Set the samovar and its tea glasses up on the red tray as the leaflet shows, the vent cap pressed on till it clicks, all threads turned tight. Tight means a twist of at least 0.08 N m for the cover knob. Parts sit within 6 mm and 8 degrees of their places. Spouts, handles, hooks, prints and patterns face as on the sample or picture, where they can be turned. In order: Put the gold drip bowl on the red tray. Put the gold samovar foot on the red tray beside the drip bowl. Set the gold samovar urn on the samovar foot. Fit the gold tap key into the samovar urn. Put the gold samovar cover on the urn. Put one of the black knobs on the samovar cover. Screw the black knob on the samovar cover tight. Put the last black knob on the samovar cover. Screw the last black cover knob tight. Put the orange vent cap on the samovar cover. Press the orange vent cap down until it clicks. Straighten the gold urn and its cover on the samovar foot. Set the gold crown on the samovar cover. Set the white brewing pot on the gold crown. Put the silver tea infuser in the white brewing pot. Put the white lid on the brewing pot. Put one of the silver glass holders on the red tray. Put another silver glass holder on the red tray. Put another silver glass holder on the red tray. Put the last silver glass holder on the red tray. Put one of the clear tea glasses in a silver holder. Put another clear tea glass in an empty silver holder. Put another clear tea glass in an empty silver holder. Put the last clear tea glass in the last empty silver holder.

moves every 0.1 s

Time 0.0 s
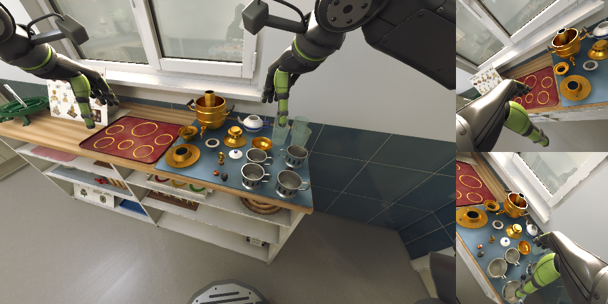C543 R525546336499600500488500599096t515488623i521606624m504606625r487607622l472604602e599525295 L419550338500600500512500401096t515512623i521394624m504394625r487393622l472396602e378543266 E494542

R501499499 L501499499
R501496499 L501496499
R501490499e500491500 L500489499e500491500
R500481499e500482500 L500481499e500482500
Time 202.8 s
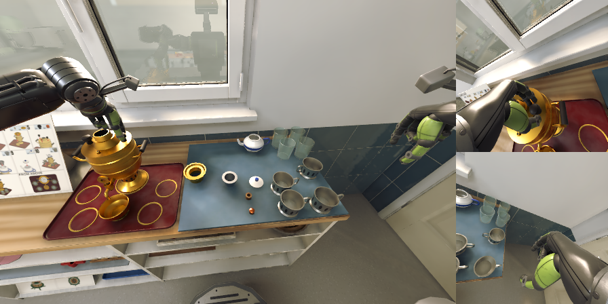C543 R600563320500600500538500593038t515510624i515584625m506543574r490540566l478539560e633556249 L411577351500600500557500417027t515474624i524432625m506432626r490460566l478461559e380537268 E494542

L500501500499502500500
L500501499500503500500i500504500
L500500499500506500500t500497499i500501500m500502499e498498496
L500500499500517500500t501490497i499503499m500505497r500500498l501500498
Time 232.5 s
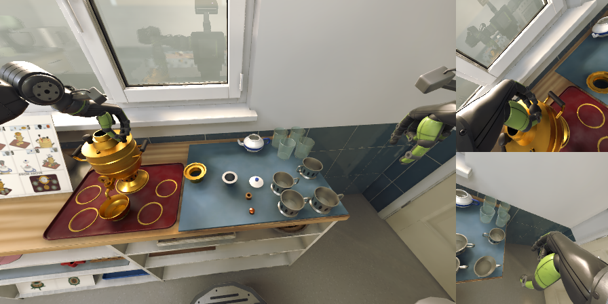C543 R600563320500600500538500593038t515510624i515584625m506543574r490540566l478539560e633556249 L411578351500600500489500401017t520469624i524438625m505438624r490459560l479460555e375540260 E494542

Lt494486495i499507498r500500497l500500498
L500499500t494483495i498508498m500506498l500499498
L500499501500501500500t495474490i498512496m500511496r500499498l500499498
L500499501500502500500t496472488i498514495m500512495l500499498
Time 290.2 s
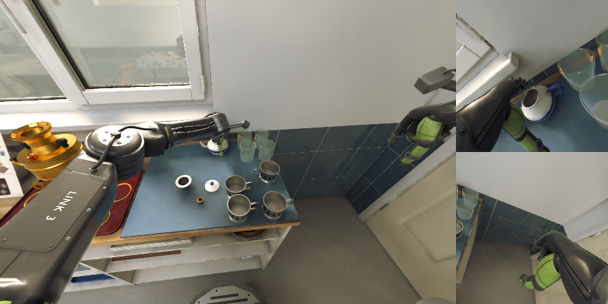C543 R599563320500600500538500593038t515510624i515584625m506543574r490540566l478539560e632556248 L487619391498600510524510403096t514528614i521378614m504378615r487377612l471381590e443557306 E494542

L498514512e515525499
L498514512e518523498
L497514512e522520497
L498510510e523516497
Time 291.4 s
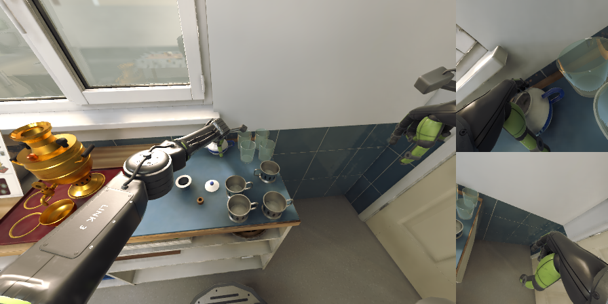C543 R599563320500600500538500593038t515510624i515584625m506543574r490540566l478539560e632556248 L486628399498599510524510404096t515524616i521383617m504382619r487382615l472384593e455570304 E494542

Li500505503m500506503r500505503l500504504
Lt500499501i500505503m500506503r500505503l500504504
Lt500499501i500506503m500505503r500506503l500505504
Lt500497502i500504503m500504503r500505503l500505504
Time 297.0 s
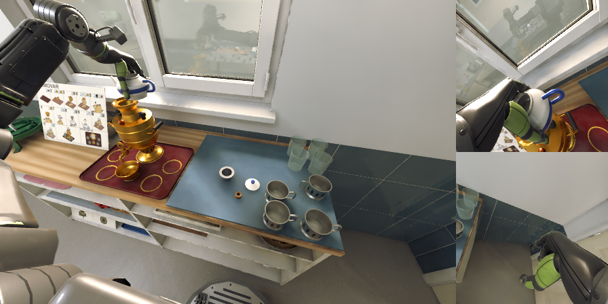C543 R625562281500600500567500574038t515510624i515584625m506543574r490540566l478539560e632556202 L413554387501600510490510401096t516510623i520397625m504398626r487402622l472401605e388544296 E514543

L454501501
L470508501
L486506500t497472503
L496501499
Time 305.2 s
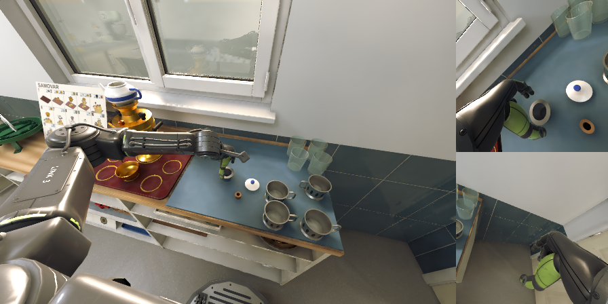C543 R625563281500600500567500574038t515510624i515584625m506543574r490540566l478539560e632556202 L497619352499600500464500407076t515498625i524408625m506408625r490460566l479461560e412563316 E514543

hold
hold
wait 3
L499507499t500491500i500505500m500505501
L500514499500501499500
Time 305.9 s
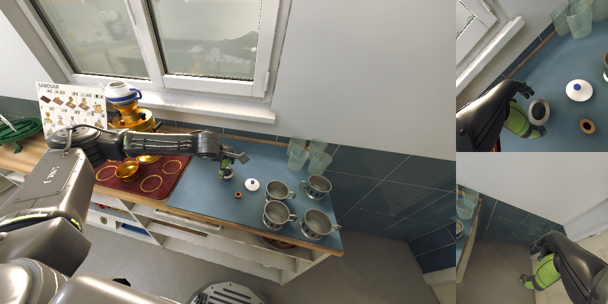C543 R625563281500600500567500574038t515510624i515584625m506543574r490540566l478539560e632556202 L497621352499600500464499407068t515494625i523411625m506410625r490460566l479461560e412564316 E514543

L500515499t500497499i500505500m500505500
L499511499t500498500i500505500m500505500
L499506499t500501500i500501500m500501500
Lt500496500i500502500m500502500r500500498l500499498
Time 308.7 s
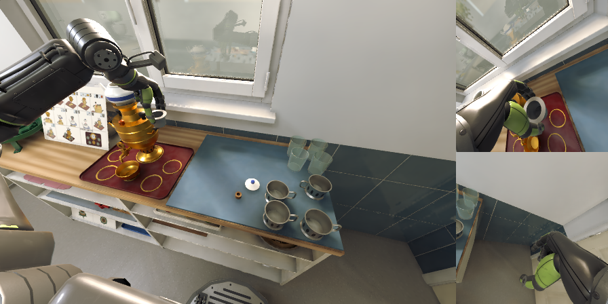C543 R625563281500600500567500574038t515510624i515584625m506543574r490540566l478539560e632556202 L439562360501600500503500400058t515490625i524417625m506417625r490459561l479460555e385546292 E514543

L456455510500490501500
L456457513500491500500e503485500
L456458518500491500500e505483501
L456463525500490501500
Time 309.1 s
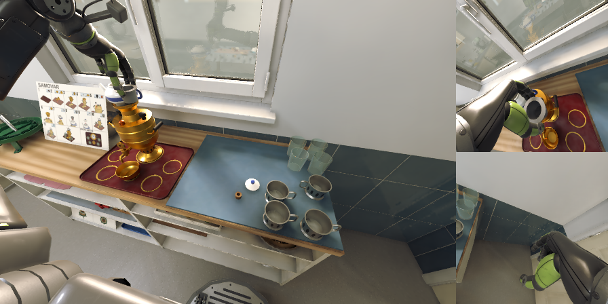C543 R625563281500600500567500574038t515510624i515584625m506543574r490540566l478539560e632556202 L420544367501600500517500401058t515490625i524417625m506417625r490459561l479460555e386540292 E514543

L458469532500490501500
L462477540500492501500
L468487544501494501500
L476498537501496501500
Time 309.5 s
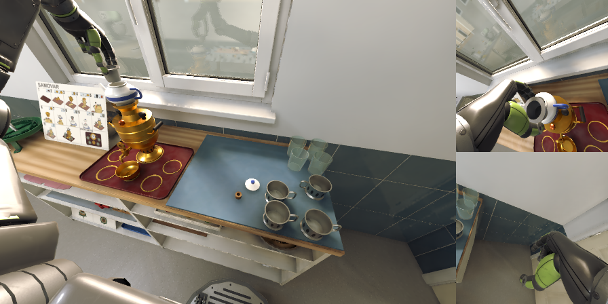C543 R625563281500600500567500574038t515510624i515584625m506543574r490540566l478539560e632556202 L404536383501600499528499404058t515490625i524417625m506417625r490459561l479460555e395533299 E514543

L484506526
L492505513
L498502504
L500499500
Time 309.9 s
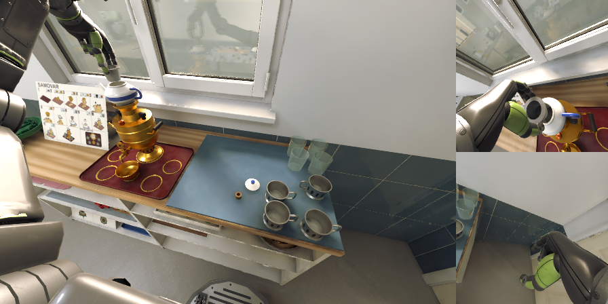C543 R625563281500600500567500574038t515510624i515584625m506543574r490540566l478539560e632556202 L401538388501600499528499404058t515490625i524417625m506417625r490459561l479460555e399532303 E514543

hold
hold
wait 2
L501499499
hold
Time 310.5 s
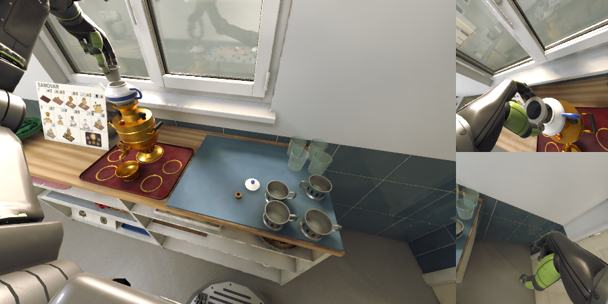C543 R625563281500600500567500574038t515510624i515584625m506543574r490540566l478539560e632556202 L401538388500600500528500404058t515490625i524417625m506417625r490459561l479460555e399532303 E514543

hold
hold
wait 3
L500502499
L500506499
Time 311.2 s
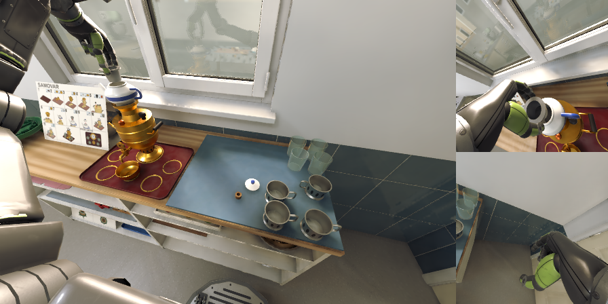C543 R625563281500600500567500574038t515510624i515584625m506543574r490540566l478539560e632556202 L401539388500600500528500404058t515490625i524417625m506417625r490459561l479460555e399532303 E514543

L500510500500499500500
L500513500
L499514499
L499514499
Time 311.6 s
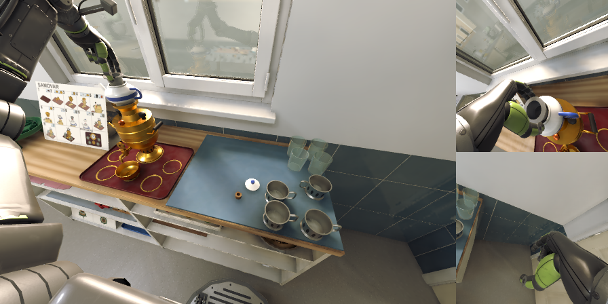C543 R625563281500600500567500574038t515510624i515584625m506543574r490540566l478539560e632556202 L401545388500600500529500404058t515490625i524417625m506417625r490459561l479460555e396536302 E514543

L500513499
L500510499
L500507499
L500504499
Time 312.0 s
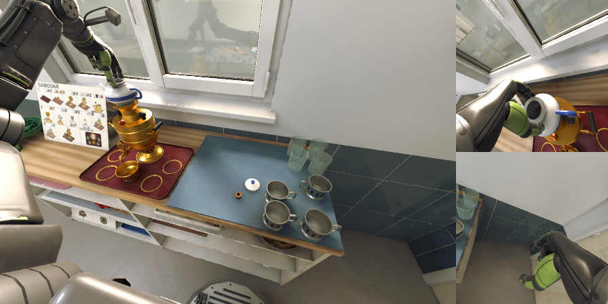C543 R625563281500600500567500574038t515510624i515584625m506543574r490540566l478539560e632556202 L401549388500600500529500404058t515490625i524417625m506417625r490459561l479460555e394539301 E514543

L500502499
hold
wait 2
L500498499t500498500i500501500m500501500
Lt500501500i500501500m500501500
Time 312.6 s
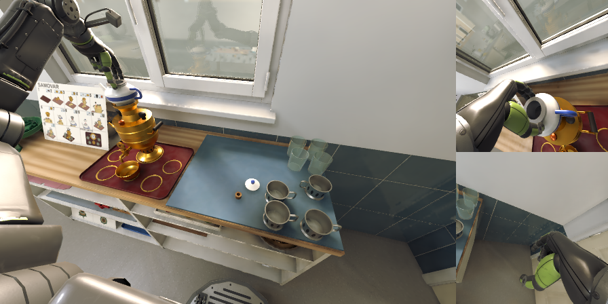C543 R625563281500600500567500574038t515510624i515584625m506543574r490540566l478539560e632556202 L401550388500600500529500404058t515490625i524417625m506416625r490459561l479460555e394539301 E514543

Lt500502500i500498500m500498500
L500498499t500504500i500495500m500495500
L499495499t500506500i500493500m500493500r500500501l500500501
L499492499501501500500t500505500m500495500r500500502l500500502e500493498
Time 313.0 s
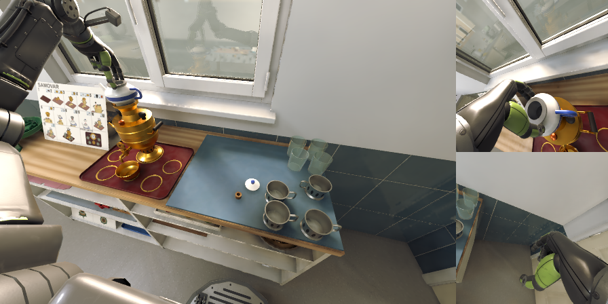C543 R625563281500600500567500574038t515510624i515584625m506543574r490540566l478539560e632556202 L401549388500600500529500404067t515494625i524412626m506412625r490459561l479460555e394539301 E514543

L500488499r500501503l500501503e502491500
L500486499r500501503
L500490500l500500502
Lr500500502
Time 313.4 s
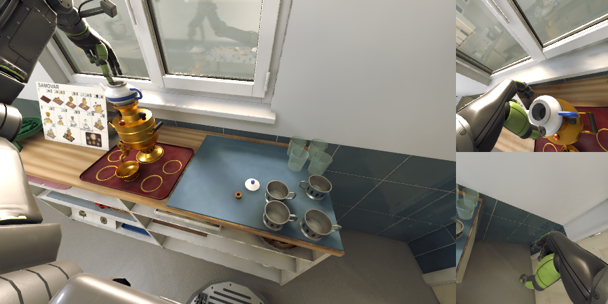C543 R625563281500600500567500574038t515510624i515584625m506543574r490540566l478539560e632556202 L401544388500600501528500404072t515497625i524410626m506410625r490460565l478461558e395536301 E514543

L500499499
Ll501500501
hold
L500497499t500495500i500505500m500506500
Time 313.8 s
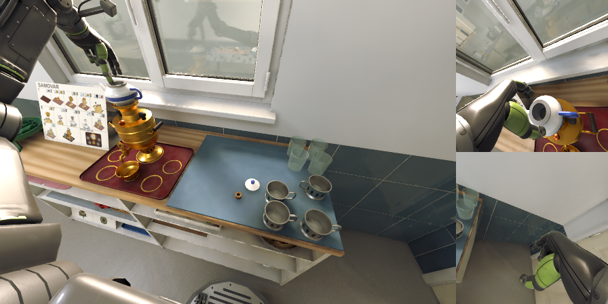C543 R625563281500600500567500574038t515510624i515584625m506543574r490540566l478539560e632556202 L401544388500600501528500404072t515497625i524410626m506410625r490460566l479461560e395536301 E514543

L503488499499500501500t500489500i500511500m500512500
L509481497i500511500m500512500
L527487489500502500500t500490500i500511500m500512500
L543500482500505500500t500491500i500505500m500505500
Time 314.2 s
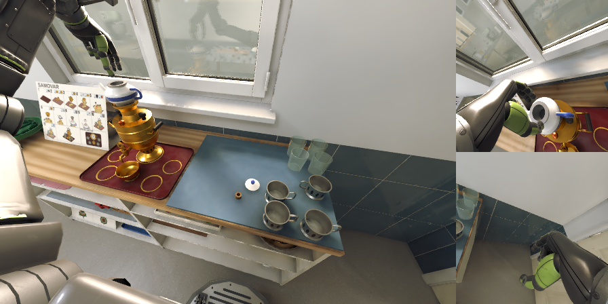C543 R625563281500600500567500574038t515510624i515584625m506543574r490540566l478539560e632556202 L406539386500600500527500404048t515486625i524423626m506423626r490460566l479461560e397534302 E514543

L551511479500509500500t500498500i500505500m500504500
L554518478500511499500t500497500e493510498
L555524478499512499500t500498499m500503499e494509497
L553528478499512500500t500495499i500503499m500503499r500500498l500500498
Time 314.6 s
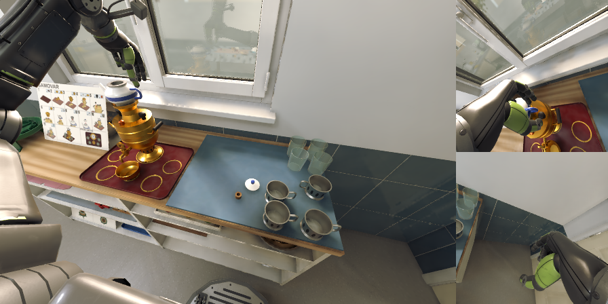C543 R625563281500600500567500574038t515510624i515584625m506543574r490540566l478539560e632556202 L429546378499600500513500401038t515480625i524427626m506428625r490460566l479461560e394538301 E514543

L552531479499512500500t500498500i500501500m500501500r499500500l500501500
L550533480500512499500m500499500
L549535480500513499500i500499500r500500501l500500501
L548536480499513499500m500499500e504509506
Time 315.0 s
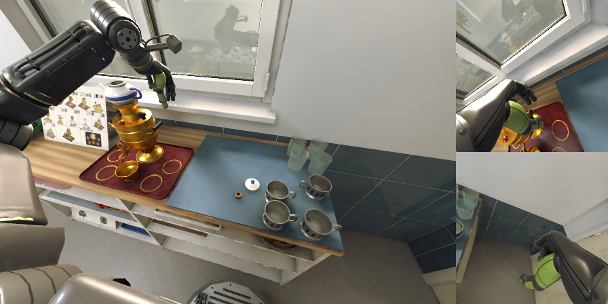C543 R625562281500600500567500574038t515510624i515584625m506543574r490540566l478539560e632556202 L451561370499600501495500400036t515478624i524428625m506428625r490460566l479461560e394543302 E514543

L547537481499512499500e507507508
L546537481500512499500
L546537481500512499500
L545537482500512500500
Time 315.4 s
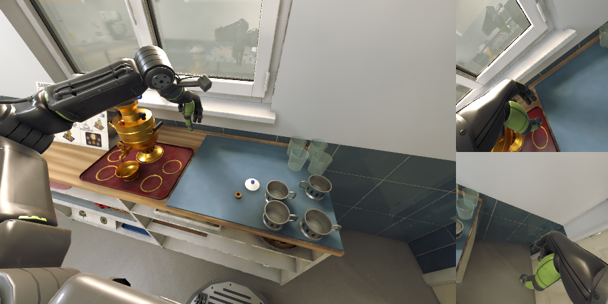C543 R625563281500600500567500574038t515510624i515584625m506543574r490540566l478539560e632556202 L471577362499600500477500403036t515478625i524428625m506428625r490460566l479461560e398547306 E514543

L546537481500512500500
L546537481500512499500
L546537481500512499500e524513516
L546537481500512500500e527511516
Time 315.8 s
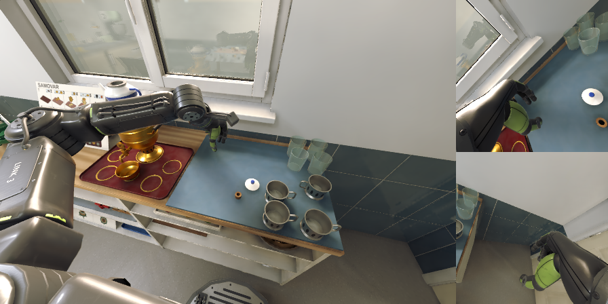C543 R625563281500600500567500574038t515510624i515584625m506543574r490540566l478539560e632556202 L492594354499600500460500408036t515478625i524428625m506428625r490460566l479461560e407553314 E514543

L546537481500512500500
L545537481500512499500
L545535481500510499500
L542535482500508500500
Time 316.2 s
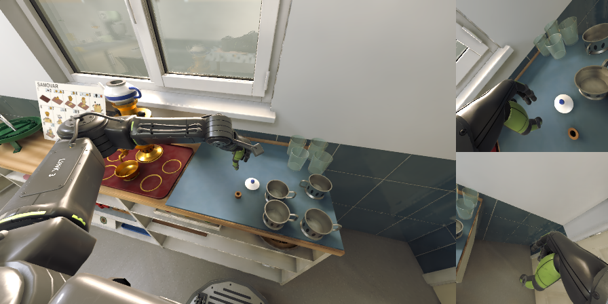C543 R625562281500600500567500574038t515510624i515584625m506543574r490540566l478539560e632556203 L512609347499600500445500417036t515478625i524428625m506428625r490460566l479461560e422559320 E514543

L533532486500505500500
L522527490500502499500e521515503
L511516494e511508501
Le505500501
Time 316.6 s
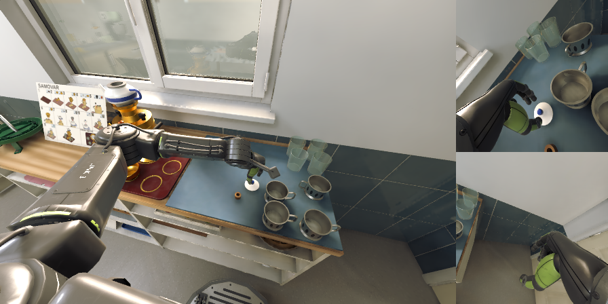C543 R625563281500600500567500574038t515510624i515584625m506543574r490540566l478539560e631556202 L523622342499600500441499419036t515478625i524428625m506428625r490460566l479461560e431567323 E514543

hold
hold
L499498500
hold
hold
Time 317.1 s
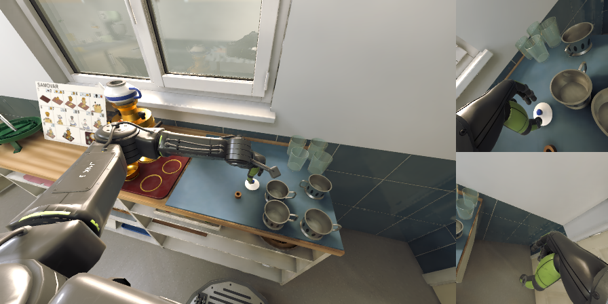C543 R625562281500600500567500574038t515510624i515584625m506543574r490540566l478539560e631556203 L523621343499600500441500419036t515478625i524428625m506428625r490460566l479461560e432565323 E514543

L498499500
hold
hold
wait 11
L499508499t500495500i500504500m500504500
